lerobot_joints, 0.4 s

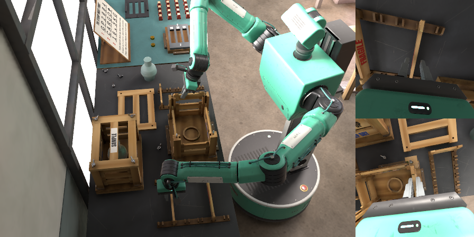R joints 132 32 -126 117 -83 66 93, 553 -152 194, 33 -9 -94, -27 -96 0, 8. L joints 96 28 -107 57 102 -80 -78, 769 267 68, 0 0 -100, 96 -26 1, 30. Torso joints 542. Base. Camera 980 956 1472, -21 -60 -77, -93 36 -2
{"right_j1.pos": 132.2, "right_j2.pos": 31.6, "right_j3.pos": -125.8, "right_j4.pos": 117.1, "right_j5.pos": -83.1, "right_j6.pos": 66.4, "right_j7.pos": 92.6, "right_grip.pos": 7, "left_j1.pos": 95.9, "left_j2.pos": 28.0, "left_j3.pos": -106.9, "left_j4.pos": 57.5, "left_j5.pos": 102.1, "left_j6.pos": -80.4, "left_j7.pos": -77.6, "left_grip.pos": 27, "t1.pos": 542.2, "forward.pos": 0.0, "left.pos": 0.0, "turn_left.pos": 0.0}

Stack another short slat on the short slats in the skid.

{"right_j1.pos": 130.3, "right_j2.pos": 31.3, "right_j3.pos": -126.9, "right_j4.pos": 118.0, "right_j5.pos": -86.0, "right_j6.pos": 64.8, "right_j7.pos": 94.8, "right_grip.pos": 0, "left_j1.pos": 94.2, "left_j2.pos": 27.7, "left_j3.pos": -108.2, "left_j4.pos": 57.1, "left_j5.pos": 102.1, "left_j6.pos": -77.9, "left_j7.pos": -77.7, "left_grip.pos": 27, "t1.pos": 542.2, "forward.pos": -0.1, "left.pos": 0.1, "turn_left.pos": 0.0}
